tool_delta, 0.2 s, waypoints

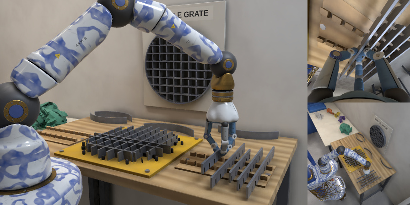R 193 302 844, 1 100 -1, 85 -1 -52, 0, tips 0 -11 146, 5 4 145, -5 4 145. Base. Camera 354, 0 18 98, 100 2 0

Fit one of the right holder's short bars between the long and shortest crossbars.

R498487466500499493536t500529480i468481469m532481469 B500500500
